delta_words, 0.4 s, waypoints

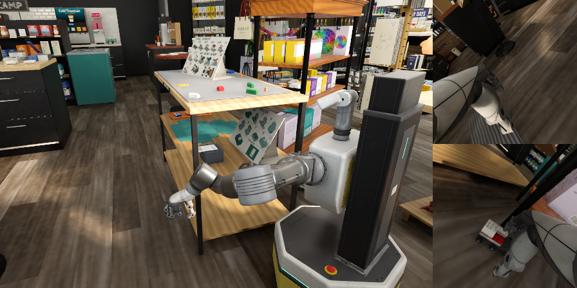R 747 1012 1812, 0 100 0, -80 0 60, 87, tips 10 -2 134, 25 100 135, 6 103 135, -11 104 131. L -163 711 938, 0 100 0, 100 0 2, 33, tips 14 -17 124, 16 -84 125, 7 -47 80, -11 -44 71. Base. Camera 1167, -1 38 92, 100 2 0

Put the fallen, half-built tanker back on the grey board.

R left 70 down 45 away 45 ccw 2 close 3t500502500i500500500m500498500r500498500 L right 0 tipaway 0t500500500i500501500m500500500r500500500 B500500500
